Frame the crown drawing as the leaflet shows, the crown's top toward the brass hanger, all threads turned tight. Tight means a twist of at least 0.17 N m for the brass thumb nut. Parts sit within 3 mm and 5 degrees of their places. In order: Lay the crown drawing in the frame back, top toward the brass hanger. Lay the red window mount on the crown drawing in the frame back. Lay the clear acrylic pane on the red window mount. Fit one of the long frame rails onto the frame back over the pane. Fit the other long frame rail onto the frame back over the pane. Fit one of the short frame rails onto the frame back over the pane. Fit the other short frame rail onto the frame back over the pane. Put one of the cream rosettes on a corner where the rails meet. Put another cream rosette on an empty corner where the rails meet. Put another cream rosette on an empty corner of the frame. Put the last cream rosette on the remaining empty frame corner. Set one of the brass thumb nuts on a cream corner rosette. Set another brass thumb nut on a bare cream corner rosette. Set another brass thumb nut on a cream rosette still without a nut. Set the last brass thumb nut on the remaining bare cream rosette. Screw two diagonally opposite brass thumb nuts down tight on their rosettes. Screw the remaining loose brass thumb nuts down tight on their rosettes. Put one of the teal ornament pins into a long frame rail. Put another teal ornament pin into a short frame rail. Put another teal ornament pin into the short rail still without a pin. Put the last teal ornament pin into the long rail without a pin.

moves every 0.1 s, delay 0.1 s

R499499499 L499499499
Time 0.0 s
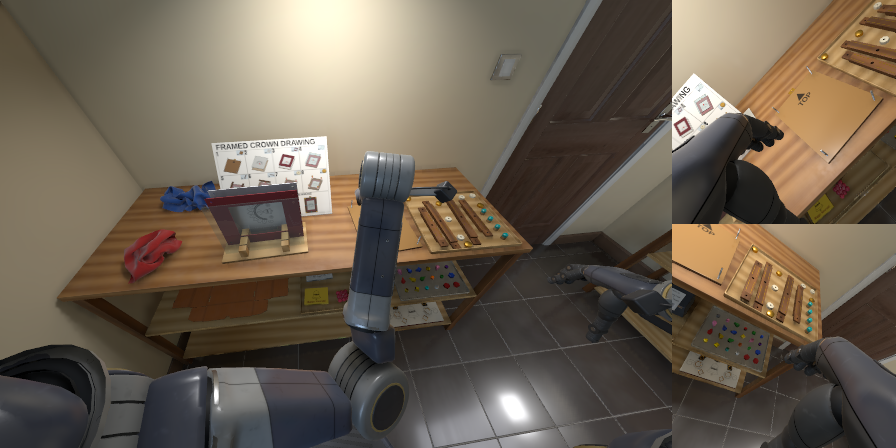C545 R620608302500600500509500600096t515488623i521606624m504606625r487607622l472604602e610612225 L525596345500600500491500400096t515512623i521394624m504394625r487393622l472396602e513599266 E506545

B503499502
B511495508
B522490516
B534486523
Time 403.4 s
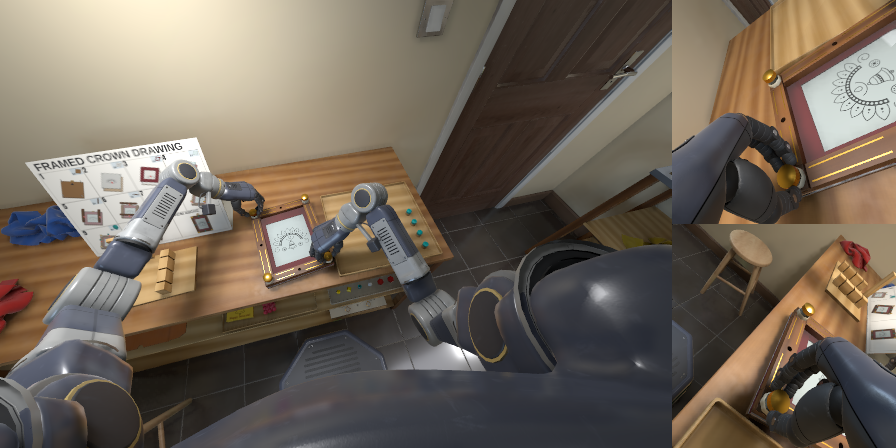C558 R496653319500600500404500473018t514530625i524562626m506563625r490540564l479539558e558630273 L431653358499600499420499440022t515471624i524435625m506434625r490457556l478458551e402598271 E487557

R500499500500549500500t503512497m500495498r500500497 L501499500501451500500i500499500e515534472
R500499499500547500500t504514497i498494498r500500497l501500497 L500498500501452500500i500501500
R500499499501547500500r500500497l500500498 L500499500500452500500t500501500i500500501r500502503l500500503
R500499499501548500500m500495498r500500497l500500498 L501499500500452500500r500502506l501502505
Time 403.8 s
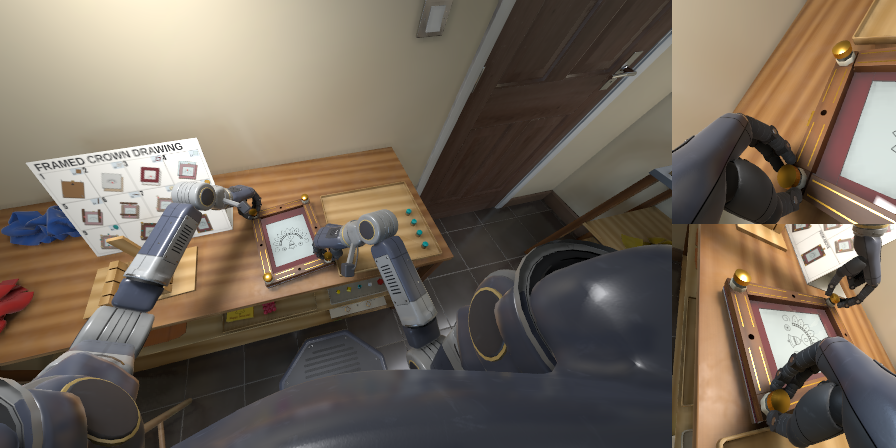C558 R496653319500600499407500536017t514530625i524562626m506563625r490540561l479539555e554632250 L431653358500600500471500404023t515472624i524434625m506434625r490458556l478458551e405611258 E487557

R500499499501548500500i499492498l500501498e497496474 L501499500500452500500m500499500r500501505l501503505
R500499499501546500500t502513496r500501498l500501498 L500500500500453501500r500500503l500502503
R500499500500545500500 L500500499500455501500t501498501i499504500m500502501r500500506l500501505
R499499499500544500500 L501500499499456501500t501496501i499506500m500504501e520494528
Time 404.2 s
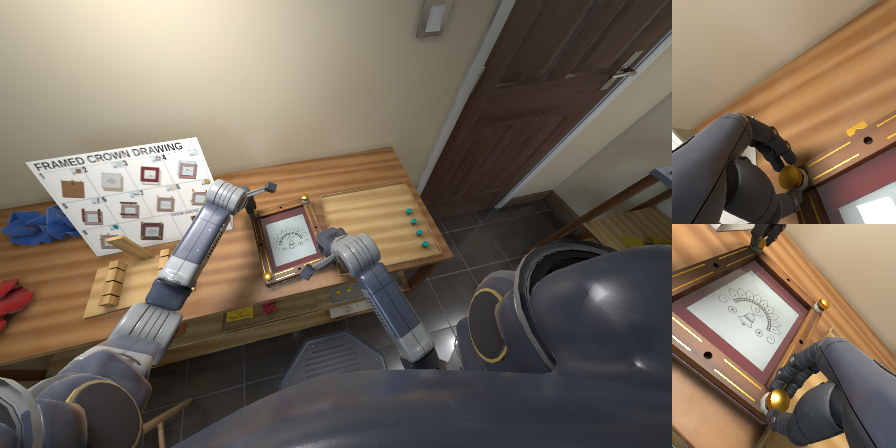C558 R496653319500600500460500592017t515531625i524562626m506563625r490540558l479540552e553630239 L431652358501600501548500412025t514473624i524434626m506433625r490459561l478460556e414616261 E487557

R499499499500543500500i498492497r499501499l500501499 L501501499499456500500i499506499
R500499500501530500500t502508498i499495498m500496498r500501499 L500500499499470501500t500499500i500501500m500506500r500500501
R500499500500497500500t501501500i500499500m500499500r500499500l500500501 L500500499499503501500m500506499
R500499499500469500500t501500500i500502500m500502500r500499501l500499501 L500499498500531500500t501493498i500503499m500502499
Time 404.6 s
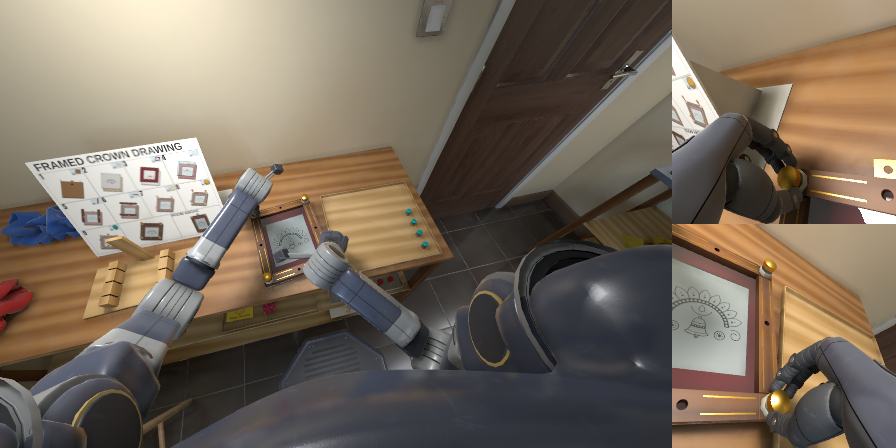C558 R496653319500600500508500600018t514529625i524561626m506563625r490541557l479541552e556632253 L431653358500600500584500445020t514472625i524438626m507436626r490460566l478461560e422614271 E487557

R500499498501457500500t500499500i500504501m500504501 L500499497500543500500t502487497i499505499m500502498r500500498l501500498e478506472
R501499498501455499500t499497500i500505500m500505500 L501500498500545500500t500489498r500500497
R501500500501454499500t499496500i500504500m500504500 L501500500500546500500t499490497i499507498m500504498l501500497
R501500501500452500500i500504500 L501500500500548500500t498490497m500505498r500500497e476492486
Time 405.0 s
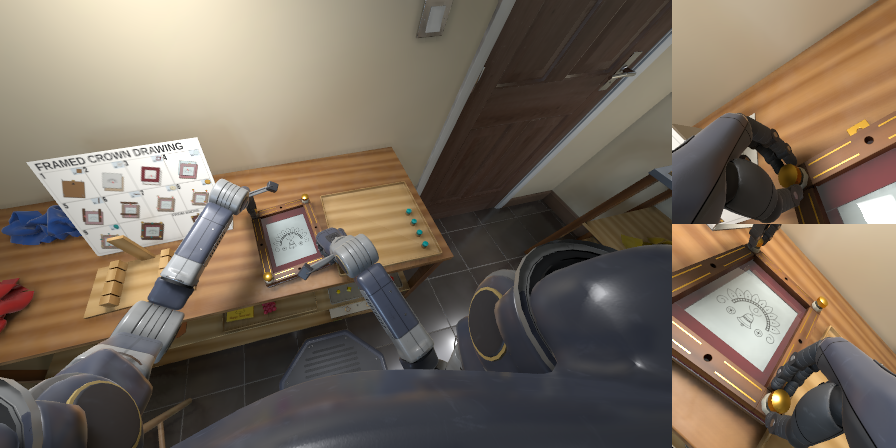C558 R496653319500600500455500589023t515528625i524565626m506566626r490540558l478540553e553630239 L431653358500600500543500410018t516469625i524436626m507437625r490460565l479461558e415616262 E487557

R501500500500451500500t500499500i500502500m500499500r500500502l501499503 L500500499500549500500t499489497i499508498r500500497l501500497
R501499499500452500500t501501500m500499500r500501505l501499504 L500499499500548499500t501487497m499506498
R500500498500453500500t501501499i500499499l500500503 L500499499500547499500r500500497l500500498
R500500498500452500500r500500504l500500502 L500500499500547500500l500500498
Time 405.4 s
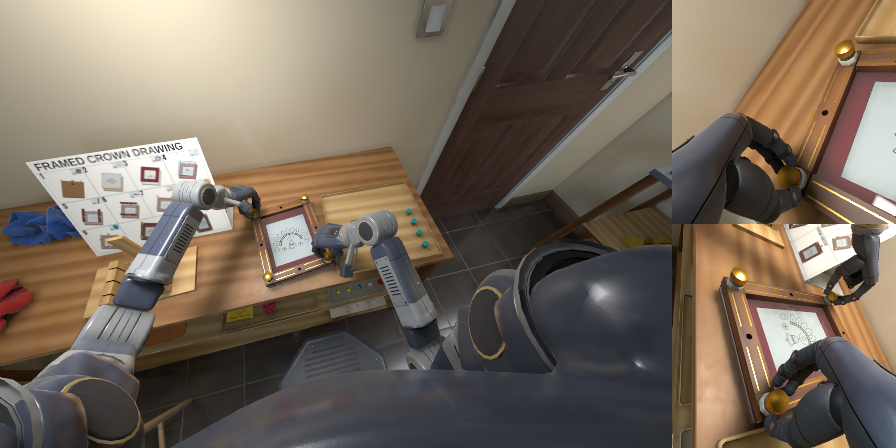C558 R496653319500600500404500530027t515525625i524568626m506567625r490541561l479539556e554632250 L431653358500600499465499406017t515469625i524438626m506437625r490460561l479461555e405611259 E487557

R501500499500451500500r500499503l500500502 L500500499500548500500i498508497r500499497l500500498
R501500499499452500500t500505500i500495500m500495500r500499503l501500503 L500500499500548499500
R501500499499453500500t500504500 L500500499500548499500r500499498l500499498
R501499499500458500500t500504500i500495500m500495500 L501499499500543500500t500490497i499507498m500504498
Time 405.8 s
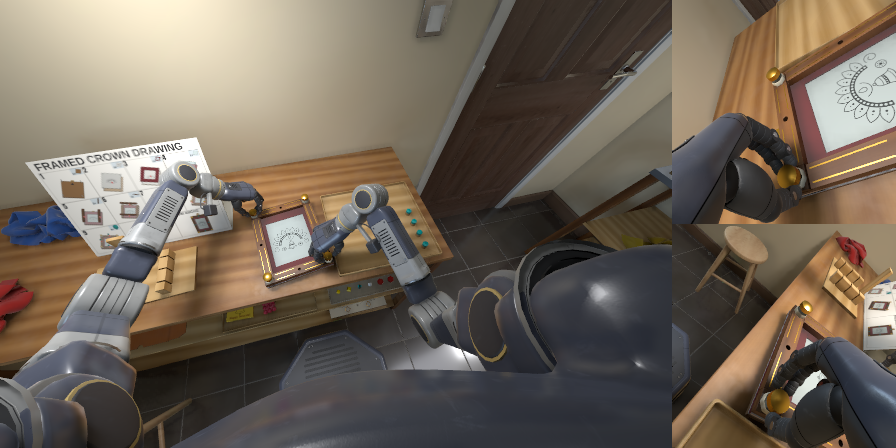C558 R496653319500600500409500459022t515528624i524565625m506565626r490540565l479539558e557630272 L431653358500600500412500452017t515469625i524437626m506437625r490459558l479461553e404601270 E487557

R500499499500489500500t500499500i500494500m500499500l500500501 L501499499500512500500t500496499i500503499m500502499l501500500e505489514
R500500498500524500500t500502499i499498499m500498499 L501499498500476500500t500501500i500499500m500499500r500500501l500501501
R500499497500544500500t500507498i499496498m500496498r500500498l500500499 L500499497500456500500t499502500i500498500m500497501
R500499499500551500500t501509498r500500497l501500497 L502500497499450500500t500503500i499497500m500496500e500534461
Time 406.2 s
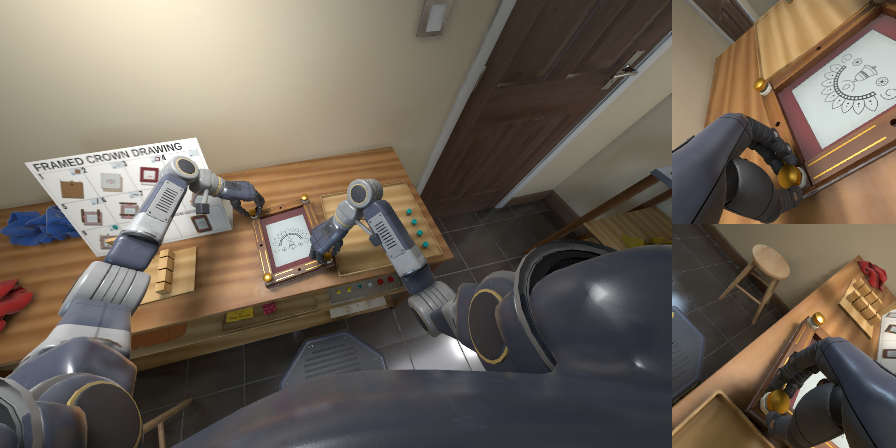C558 R496653318500600500409500459019t515528624i524562626m506563625r490540566l479539560e558629277 L431653358500600500412500452019t515471625i524436626m506436625r491459558l479460553e405598274 E487557

R501499500500552501500t502510498i499498499 L502500499499449500500t500504500i500496500m500496500e514537467
R501499500500551501500t503511498i499498500r500500497l501500497 L500499500500449500500
R500499500501549500500i499496499m500495498r500500497 L500498500501450500500i500498500m500499500r500501502l501500502
R500499499501549499500t502510497i499495499m500494498l500500498 L501499500501451500500m500501500r500502503
